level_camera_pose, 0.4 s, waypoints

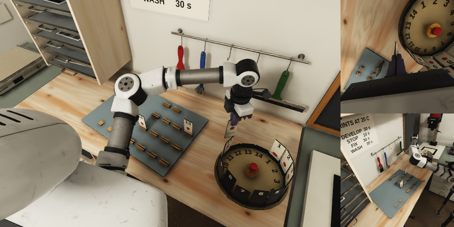R 204 618 512, -1 100 0, 25 1 -97, 2. Base. Camera 844, -4 74 67, 100 5 0
R551654378499600500525501403002 B500500500

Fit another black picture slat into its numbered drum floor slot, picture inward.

R557659373500600500529500404000 B499500500
